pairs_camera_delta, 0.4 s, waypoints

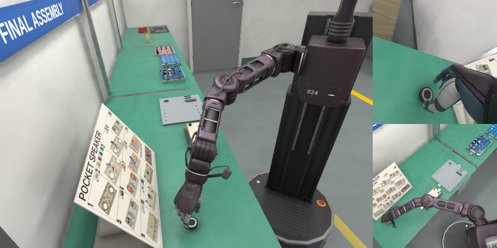R 17 274 656, 5 83 56, -51 50 -70, 30, tips 13 10 105, 13 69 105, 5 37 62, -8 34 55, -18 33 50. Base. Camera 624, -5 -83 -56

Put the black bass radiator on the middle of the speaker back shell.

position x=-1 y=+19 z=+15 grip=+1 thumb thumb_x=+0 thumb_y=+0 thumb_z=+0 index index_x=+0 index_y=+0 index_z=+0 middle middle_x=+0 middle_y=+0 middle_z=+0 ring ring_x=+0 ring_y=+0 ring_z=-1 little little_x=+0 little_y=+0 little_z=+0 | base forward=+0 left=+0 turn_left=+0.0
